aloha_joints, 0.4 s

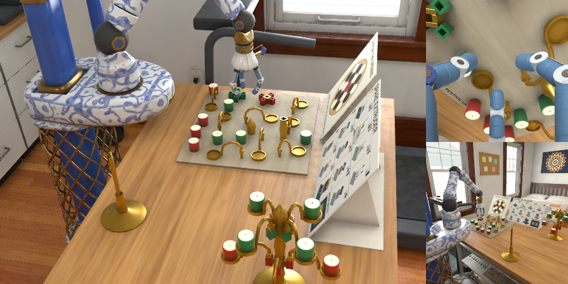R joints -49 40 -39 112 36 42 52, 468 131 104, 0 -1 -100, 45 -89 1, 49, tips 0 -33 147, 28 16 147, -28 16 146. Torso joints 575. Base. Camera 833 -1457 1050, -24 78 -58, 97 25 -6
[-0.855, 0.690, -0.681, 1.948, 0.622, 0.733, 0.906, 0.34, 0.000, -0.033, 0.147, 0.028, 0.016, 0.147, -0.028, 0.016, 0.146, 0.575, 0.000, 0.000, 0.000]

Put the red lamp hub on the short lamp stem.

[-0.911, 0.901, -0.690, 1.630, 0.699, 0.877, 1.187, 0.34, 0.000, -0.033, 0.147, 0.028, 0.016, 0.147, -0.028, 0.016, 0.146, 0.575, 0.000, 0.000, 0.000]
